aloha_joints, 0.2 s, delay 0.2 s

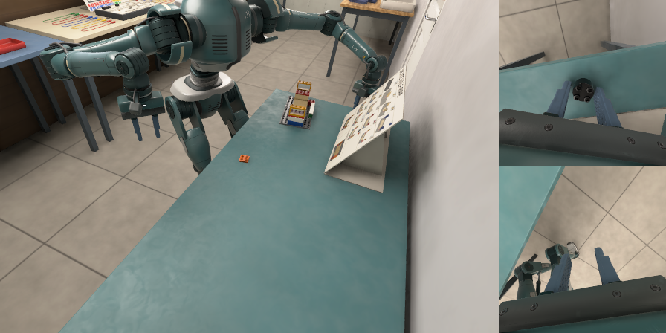R joints 121 106 -111 130 -90 102 42, 269 -423 151, 0 0 -100, -28 -96 0, 38. L joints 78 71 -93 83 -92 75 104, 451 475 20, 0 0 -100, 100 4 0, 38. Torso joints 321. Base. Camera 955 -654 632, -55 51 -66, 65 76 5
[1.353, 1.245, -1.628, 1.447, -1.603, 1.304, 1.818, 0.34, 2.114, 1.852, -1.934, 2.274, -1.578, 1.784, 0.730, 0.35, 0.321, 0.000, 0.000, 0.000]

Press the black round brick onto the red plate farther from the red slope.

[1.345, 1.246, -1.630, 1.451, -1.610, 1.287, 1.822, 0.21, 2.114, 1.852, -1.934, 2.274, -1.578, 1.785, 0.730, 0.35, 0.321, 0.000, 0.000, 0.000]
